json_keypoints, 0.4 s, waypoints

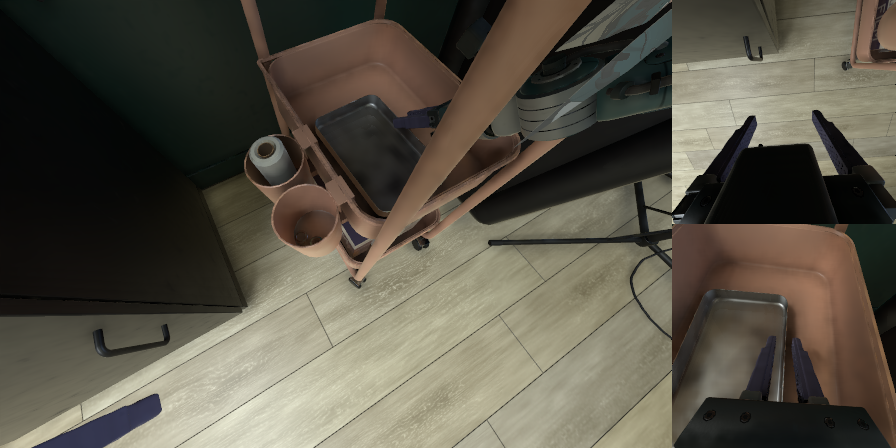R 374 -307 446, 73 2 -69, 3 -100 0, 22. L 160 200 528, 0 0 -100, 0 -100 0, 80. Camera 149 -28 765, 32 -18 -93, -49 -87 0
{"right": {"points": [287.1, -310.3, 527.8, 373.8, -286.2, 445.6, 375.1, -328.6, 445.5]}, "left": {"points": [160.5, 199.8, 648.3, 160.5, 149.7, 528.3, 160.5, 249.7, 528.2]}}

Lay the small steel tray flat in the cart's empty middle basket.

{"right": {"points": [143.8, -291.8, 573.4, 247.3, -271.7, 512.4, 247.1, -314.1, 512.8]}, "left": {"points": [160.5, 199.9, 648.0, 160.5, 149.9, 528.0, 160.5, 249.9, 528.0]}}
